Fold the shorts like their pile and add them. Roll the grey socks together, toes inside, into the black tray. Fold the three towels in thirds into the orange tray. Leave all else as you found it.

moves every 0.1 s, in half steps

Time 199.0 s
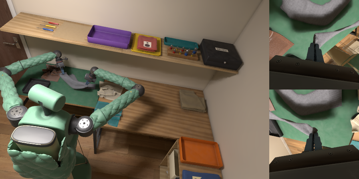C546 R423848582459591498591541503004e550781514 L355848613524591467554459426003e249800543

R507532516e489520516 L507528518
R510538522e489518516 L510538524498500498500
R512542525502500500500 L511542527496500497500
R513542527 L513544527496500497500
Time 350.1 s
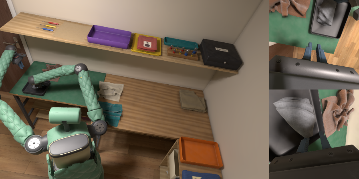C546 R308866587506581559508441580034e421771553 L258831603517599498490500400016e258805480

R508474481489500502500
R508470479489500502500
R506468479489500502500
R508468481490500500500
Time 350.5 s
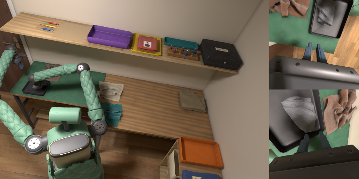C546 R309860583505585552509448585034e426770554 L258831602517599498490500400016e258805480

R508472481490500500500e501506504
R507474483492500500500e499506504
R505480487494500501500e497510506
R503486493
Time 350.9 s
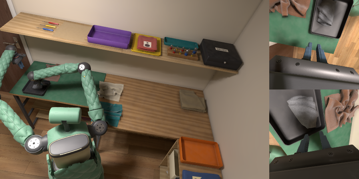C546 R310856580505588547509453588034e428768554 L258831602517599498490500400016e258804480

hold
hold
hold
hold
R508488501496500501506 L506496503500500500525
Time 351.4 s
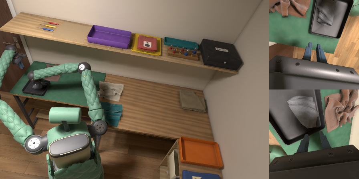C546 R310855580505588547509453588034e429768554 L258831603517599498490500400016e258804480

R513478508491500502500 L508498510
R523462521486500501500 L515500519502500502500
R531450528479500502500 L517500528501502504500
R541442540473500503500e543524529 L520500536501502506500
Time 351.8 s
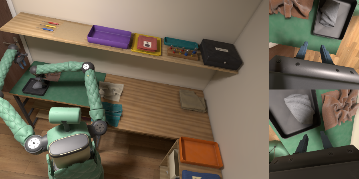C546 R315847585504594535510465593040e436769558 L260832608515599498489500401041e261804484

R548446550471500503500e543530530 L523502539501500506500
R550454556469500502500e540540534 L523502541501500506500
R552464559467500504500e536548537 L521502541501500506500
R549476556471500503500e526552533 L522502537501500506500
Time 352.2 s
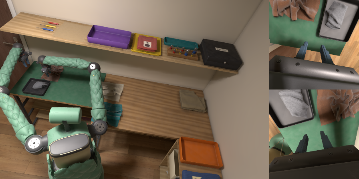C546 R325838598501599512510488599040e448774564 L265833617511599499489500401041e269804492

R543482551477500504500e515546527 L519502530501500504500
R532490536483500503500 L512498521501500504500
R520492522490500500500 L506496511
L506496503
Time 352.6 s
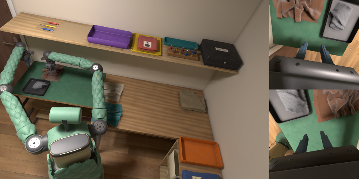C546 R331837605500600500510500600040e453779568 L267834622509600499489500401041e274803497

R504496501 L504498499
hold
hold
R499498496502500500526
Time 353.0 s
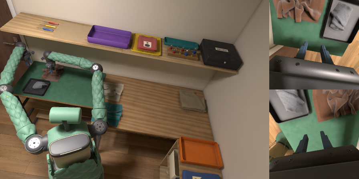C546 R331837605500600501510499600040e453779568 L267834622509600499489500401041e275804498

R492500490504500501500
R481500482506500499500
R474502475510500500500
R465506467514500499500e457496488
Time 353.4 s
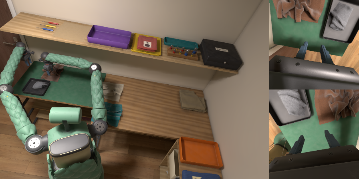C546 R327837602501600505510495599066e450778567 L267834622509600499489500401041e275804498

R462508466516500499500e450494485
R462510466516500499500e450498486
R464514467516500499500e449502488
R463516469516500499500e448504486
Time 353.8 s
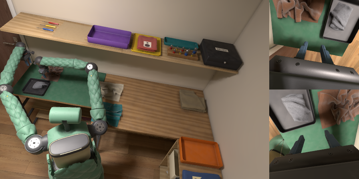C546 R317841594502598519510481598066e442774563 L267834622509600499489500401041e275803498

R465516469516500499500e446506486
R465518469516500499500e446506486
R463520469516500499500e444508485
R460526466516500499500e438510482
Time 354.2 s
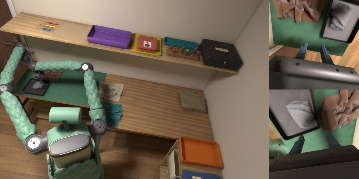C546 R310845588503596529510470595066e433772559 L267834622509600499489500401041e275803498

R463530469516500499500e440514483
R467534469516500499500e442516483
R470536474514500499500e442520485
R477538481514500499500e448520486
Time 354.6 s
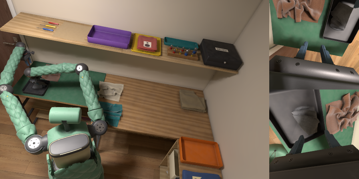C546 R301854582505591542509458590066e423771554 L267834622509600499489500401041e275804498

R483538491514500499500
R491540506512500500500
R498546520508500500500
R503548527
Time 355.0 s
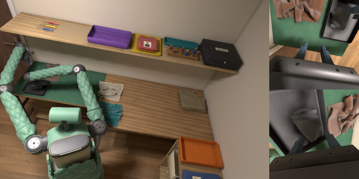C546 R299864584505587549509451587066e417775553 L267834622509600499489500401041e275804498

R505546529504500501500e481542513
R505540527e482538511
R505532519
R504522513
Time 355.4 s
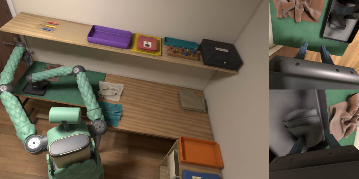C546 R299873589505587550509450586066e416779555 L267834622509600499489500401041e275803498

R502514509
hold
hold
hold
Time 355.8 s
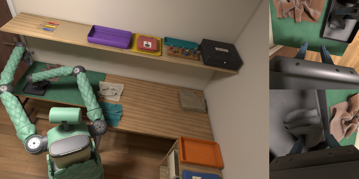C546 R299873590505587549509451586065e416781555 L267834622509600499489500401041e275804498

hold
hold
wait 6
R505496497498500500500
R504482491494500499500
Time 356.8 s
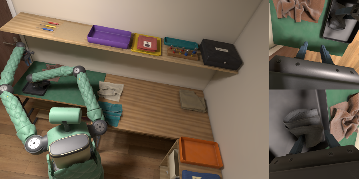C546 R299873589504588548509452587066e416781556 L267834622509600499489500401041e275804498

R503472486494500499500
R501466482494500501500
R501474486496500501500e492508500
Re488512500
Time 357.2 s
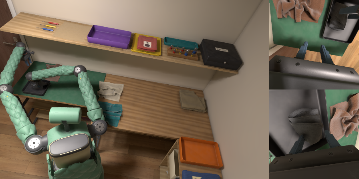C546 R299868587504590544509456589066e418779556 L267834622509600499489500401041e275803498

hold
hold
hold
hold
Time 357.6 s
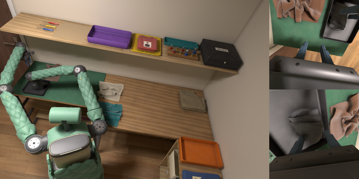C546 R299868587505590544509456589066e418779555 L267834622509600499489500401041e275804498

hold
hold
hold
R504496499498500500536
hold
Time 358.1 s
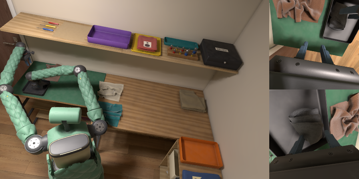C546 R299868587505590543509456590066e418779556 L267834622509600499489500401041e275804498

R502494498496500501500
R501494496491500502500
R503494496489500502500
R503494496489500502500
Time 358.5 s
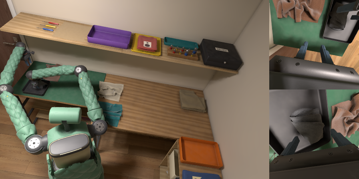C546 R299867586504593537509462592102e419780557 L267834622509600499489500401041e275804498

R503494496489500502500
R503496496490500500500
R503496496488500500500
R501496496487500502500
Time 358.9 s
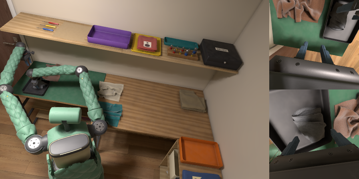C546 R299867586503595530510470595102e421783559 L267834622509600499489500401041e275804498

R502498498489500502500
R505498497489500502500
R504498499489500502500
R502502498487500502500
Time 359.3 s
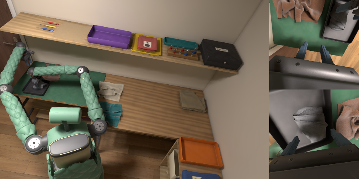C546 R299867586502598521510479597102e422786561 L267834622509600499489500401041e275804498

R502512500487500502500e488536510
R503522505490500500500
R505526505490500500500
R503528505489500502500
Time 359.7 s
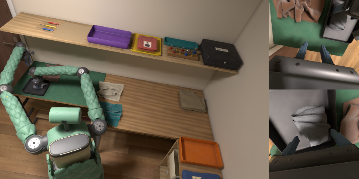C546 R299873587502599513510487599102e422791564 L267834622509600499489500401041e275803498

R504526503491500502500
R504520501496500501500
R502514500
R502506500498500500500
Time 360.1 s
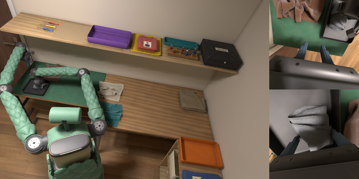C546 R299877587501600510510490599102e423796566 L267834622509600499489500401041e275803498

R502502498
hold
hold
hold
R502502500491500502500
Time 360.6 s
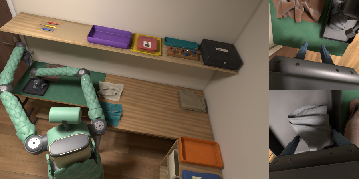C546 R299878587501600509510491599102e423797566 L267834622509600499489500401041e275803498

R502506500483500503500e490542508
R504506503486500501500
hold
hold
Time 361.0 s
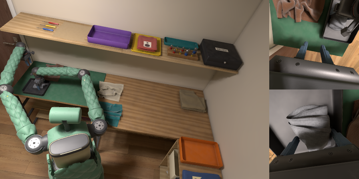C546 R299879588500600500510500600102e423801567 L267834622509600499489500401041e275804498

hold
hold
hold
R504496499500500500496
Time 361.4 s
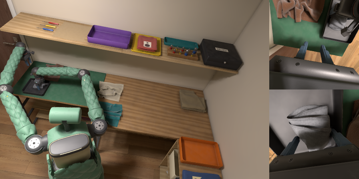C546 R299879588500600500510500600102e423800567 L267834622509600499489500401041e275804498

R504496499
R502496500
R502496500500500500496
hold
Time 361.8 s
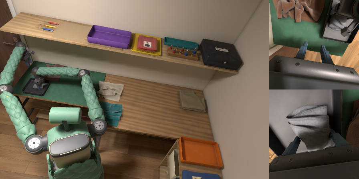C546 R300879588500600500510500600094e423800567 L267834622509600499489500401041e275804498

R502496498500500502496
hold
R502498498500500500496
hold
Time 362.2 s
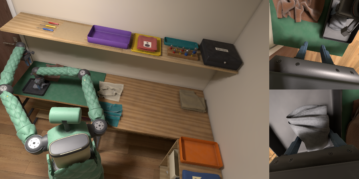C546 R300879588500600500510500600086e423801567 L267834622509600499489500401041e275804498

R502496498500500500496
hold
R502496498502500500496
hold
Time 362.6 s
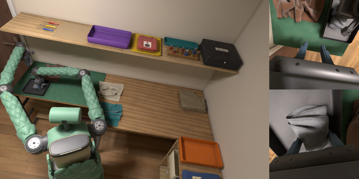C546 R300879588500600500510500600078e423800567 L267834622509600499489500401041e275804498

R502496498500500500496
hold
R502498498500500500496
hold
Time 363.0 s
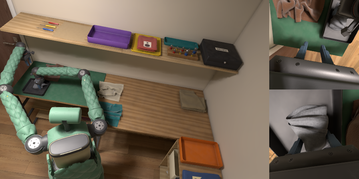C546 R300879588500600500510500600070e423800567 L267834622509600499489500401041e275804498

R502496498500500500496
hold
R502496500500500502496
hold
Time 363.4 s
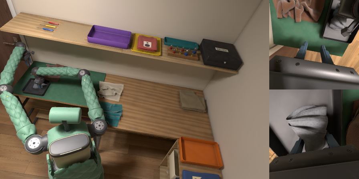C546 R299879588500600500510500600062e423801567 L267834622509600499489500401041e275804498

R502498498500500500496
hold
R502496498500500500496
hold
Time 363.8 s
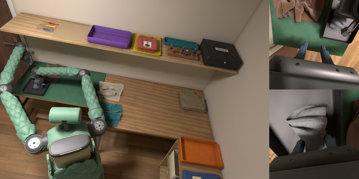C546 R299879588500600500510500600054e423801567 L267834622509600499489500401041e275804498

R504496499500500500496
hold
R502498498500500500496
hold
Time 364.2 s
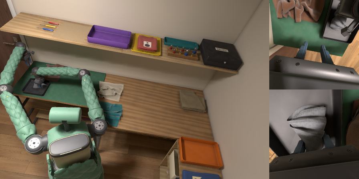C546 R300879588500600500510500600047e423801567 L267834622509600499489500401041e275804498

R502496498500500500496
hold
R502496498500500500496
hold
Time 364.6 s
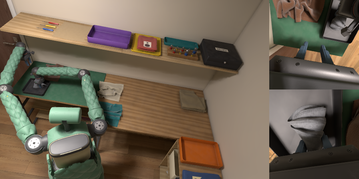C546 R300879588500600500510500600039e423801567 L267834622509600499489500401041e275804498

R502498498500500502496
hold
R502498500500500500496
hold
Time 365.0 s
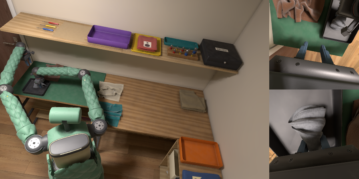C546 R300879588500600500510500600032e424801567 L267834622509600499489500401041e275804498

R502496498500500500496
R502496498
R502496498502500500496
R502498498
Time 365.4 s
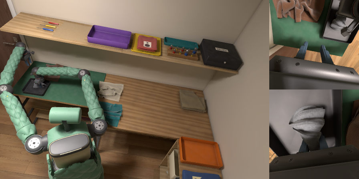C546 R299879588500600500510500600026e423801567 L267834622509600499489500401041e275804498

R502498498500500500496
hold
R502496498500502500496
hold
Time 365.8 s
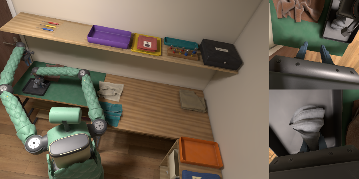C546 R299879588500600500510500599022e423801567 L267834622509600499489500401041e275804498

R502498498500500500500
hold
R504498503500500500496
R503496505
hold
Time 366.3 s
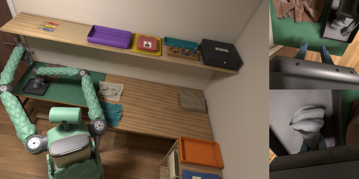C546 R300879588500600500510500599021e423801567 L267834622509600499489500401041e275804498

R502498500
hold
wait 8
R502488498 L503496496500500500475
R504476499e489504496
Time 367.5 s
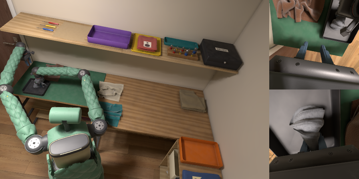C546 R300879588500600500510500599021e423801567 L267834622509600499489500401041e275804498

R504456501e489494494
R504438501e489490492
R506432501500498502500e491490494
R510432502500496500500e493492495
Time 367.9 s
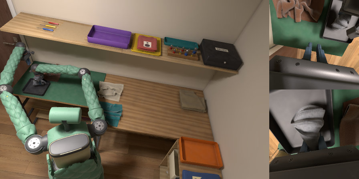C546 R300868589500600500510500600021e425795566 L267834622509600499489500401016e274804498

R525434507500492500500e508488500
R541440510500490500500e524488504 L504498499
R559444513500488500500e541490512
R572448516500488500500e552492516
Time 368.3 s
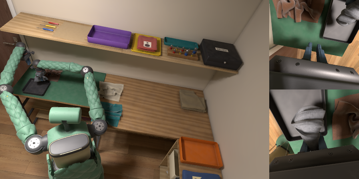C546 R308855591500600501502499600021e433788567 L267834622509600499489500401016e275803498

R582458519498488500506e560496517
R581468521498486500500e562500516
R578480521500484500500e558508517
R574488520500482500500e554514518
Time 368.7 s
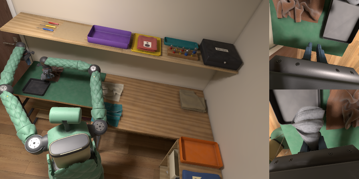C546 R325848596500600500492500600021e450785570 L267834622509600499489500401016e275804498

R573490522500480500500e552514516 L509496496504502499500
R573492524500480500500 L522494492508504500500
R575494524500478500500 L537494485513508496500e479510482
R574494526500478500500 L554492482520514493500
